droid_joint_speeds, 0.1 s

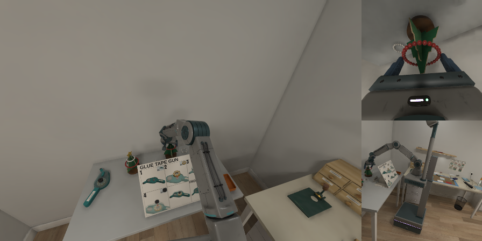R joints -4 57 20 75 -52 36 -114, 757 140 130, 43 -12 -90, 26 97 -1, 98. Torso joints 590. Base. Camera 13 140 824, 84 -10 -53, -11 -99 0

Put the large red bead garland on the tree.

[-0.04, 0.14, -0.07, -0.04, -0.07, -0.10, 0.08, 0.20, 0.000, 0.000, 0.000, 0.00]
